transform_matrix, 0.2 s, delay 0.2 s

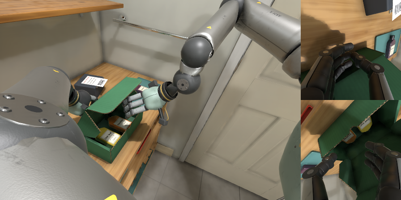R 517 -180 139, 63 7 -77, 40 83 39, 63, tips 0 -41 145, 23 40 147, 0 40 147, -23 40 147. L 706 -139 72, 10 -55 -83, -14 -83 54, 0, tips 0 8 145, 23 -4 146, 0 -7 148, -23 -2 146. Base. Camera 327 171 522, 28 -72 -63, -88 -45 13
right matrix: -0.669 0.396 0.629 0.517 0.553 0.831 0.065 -0.180 -0.497 0.392 -0.775 0.139; gripper: 0.063; thumb: 0.000 -0.041 0.145; index: 0.023 0.040 0.147; middle: 0.000 0.040 0.147; ring: -0.023 0.040 0.147
left matrix: 0.985 -0.144 0.096 0.706 -0.067 -0.830 -0.553 -0.139 0.159 0.538 -0.827 0.072; gripper: 0.000; thumb: 0.000 0.008 0.145; index: 0.023 -0.004 0.146; middle: 0.000 -0.007 0.148; ring: -0.023 -0.002 0.146
base: 0.000 0.000 0.000

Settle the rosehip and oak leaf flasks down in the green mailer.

right matrix: -0.768 0.093 0.633 0.525 0.152 0.988 0.039 -0.180 -0.622 0.126 -0.773 0.130; gripper: 0.066; thumb: 0.000 -0.043 0.145; middle: 0.000 0.041 0.147
left matrix: 0.985 -0.143 0.096 0.706 -0.067 -0.830 -0.554 -0.139 0.159 0.539 -0.827 0.072; thumb: 0.000 0.006 0.144; index: 0.023 -0.003 0.146; middle: 0.000 -0.003 0.146
